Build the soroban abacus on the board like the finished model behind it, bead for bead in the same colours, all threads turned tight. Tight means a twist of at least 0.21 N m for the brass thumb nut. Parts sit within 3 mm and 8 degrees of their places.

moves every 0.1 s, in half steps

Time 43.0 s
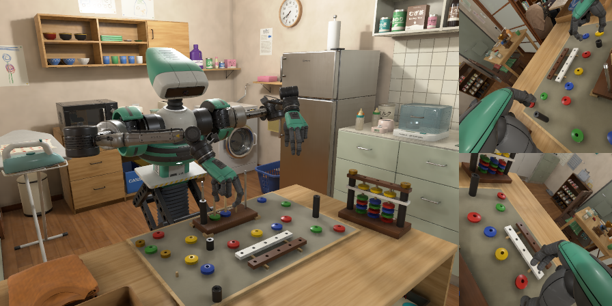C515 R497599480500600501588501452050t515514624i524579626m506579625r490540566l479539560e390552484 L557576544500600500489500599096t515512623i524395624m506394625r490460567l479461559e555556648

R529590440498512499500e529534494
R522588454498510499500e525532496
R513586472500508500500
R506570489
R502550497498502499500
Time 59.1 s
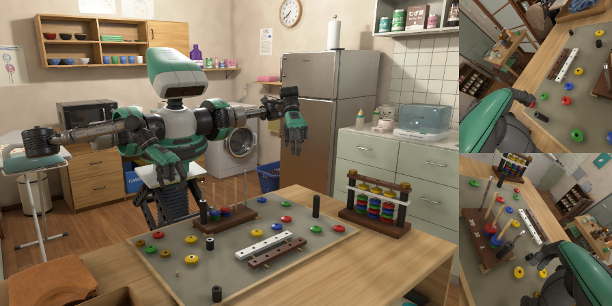C515 R451593490501600497593498462050t515514624i524579625m506579626r490541566l478540559e347558504 L557576544500600500489500599096t515512623i524395624m506394625r490460567l479461559e555555648

R437600474
R448606479503504502500e458524554
R462606484502502501500e473518537 Le502496501
R476598489503502500500e485512521
R488574493e494502508
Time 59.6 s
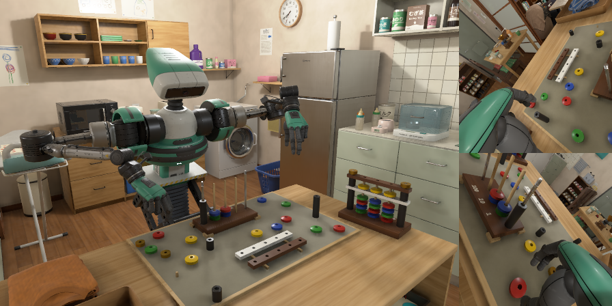C515 R441618485500600500592500460050t515514624i524579625m506579626r490541566l478540559e337563515 L558576544500600500489500599096t515512623i524395624m506394625r490460567l479461559e555555648

R493556500e501502498
R502528501e504502498
R502510501
hold
hold
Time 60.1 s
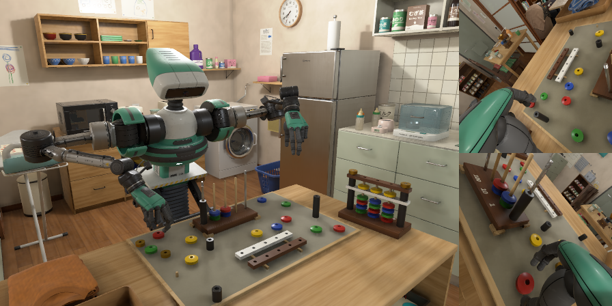C515 R441624485500600500592500460050t515514624i524579625m506579626r490541566l478540559e337563515 L557576544500600500489500599096t515512623i524395624m506394625r490460567l479461559e555555648

hold
R503516500t500505500i500495500m500495500
R503532500
R502538501t500505500i500495500m500495500
R500530500t500504500i500495500m500495500
R500516500t500504500i500495500m500495500
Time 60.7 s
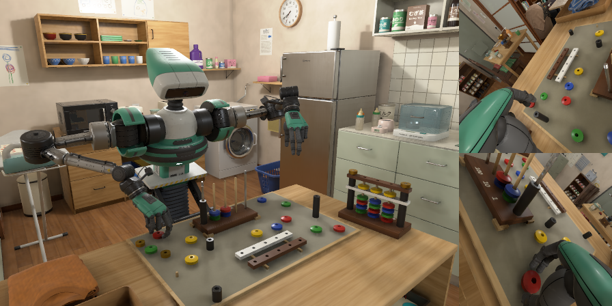C515 R441629485500600500592500460040t515519624i524574625m506574626r490541566l478540559e338564514 L557576544500600500489500599096t515512623i524395624m506394625r490460567l479461559e555555648

Rt500504500i500495500m500495500
Rt500504500i500495500m500494500
Rt500499500i500495500m500499500
Rt500501500i499500500m500498499
R500498500t501508498i499499499m500497498r500500499
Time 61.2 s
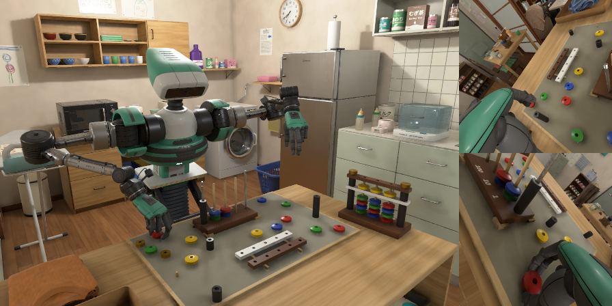C515 R441631485500600500592500460034t515520625i524567626m506569626r490541566l478540559e338564514 L557576544500600500489500599096t515512623i524395624m506394625r490460567l479461559e555555648

R500484500t501514497i499497499m500494498r500500497l501500498
R502462501t501515497i500495499m500494498
R509434504i500494499m500493498r500500497l501501497
R520412507500498500500r500500497
R535400513m500492498l501500498
